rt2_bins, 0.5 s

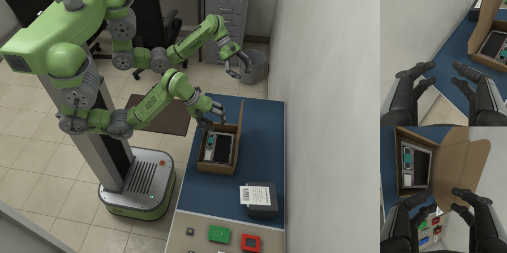R 533 -100 261, 58 8 -81, 79 22 58, 36, tips 18 -28 146, 18 24 146, -18 22 146, -18 -23 146. L 604 221 244, 61 -43 -67, -76 -57 -33, 32, tips 19 24 147, 18 -24 147, -18 -24 147, -18 24 147. Base. Camera 607 -771 1091, -16 60 -79, 98 21 -5

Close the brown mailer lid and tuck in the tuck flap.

0 174 137 160 143 73 138 192 128 129 130 128 136 131 128 137 131 128 120 131 149 101 104 151 118 87 190 128 128 128 128 128 128 128 128 128 128 128 128 128 128 128
